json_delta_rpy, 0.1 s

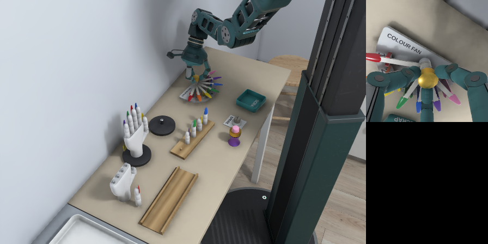R 244 -383 67, -7 -11 -99, -57 -81 13, 25, tips 0 -19 153, 19 11 153, -19 11 152. Base. Camera 395 846 997, -6 -72 -69, -100 8 0

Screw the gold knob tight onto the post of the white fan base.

{"arm": {"grip": 0.18, "thumb": {"thumb_x": 0.0, "thumb_y": -3.3, "thumb_z": 1.1}, "index": {"index_x": 4.2, "index_y": 3.1, "index_z": 1.3}, "middle": {"middle_x": -4.2, "middle_y": 3.1, "middle_z": 1.2}}}
